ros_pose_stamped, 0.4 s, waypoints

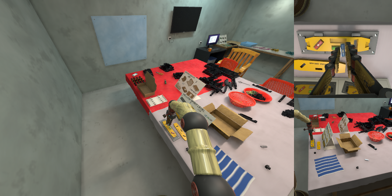R 684 353 85, -2 -2 -100, 50 87 -2, 13. Base. Camera 53 241 974, 64 39 -66, 52 -85 0
pose: {position: {x: 0.6838, y: 0.3525, z: 0.0847}, orientation: {x: -0.259, y: -0.966, z: 0.010, w: 0.005}}
gripper: {position: 0.0132}
base: {forward: 0.0000, left: 0.0000, turn_left: 0.000}

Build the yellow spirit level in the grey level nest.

pose: {position: {x: 0.7061, y: 0.3850, z: 0.0548}, orientation: {x: -0.275, y: -0.961, z: 0.005, w: 0.003}}
gripper: {position: 0.0083}
base: {forward: 0.0002, left: 0.0008, turn_left: 0.001}
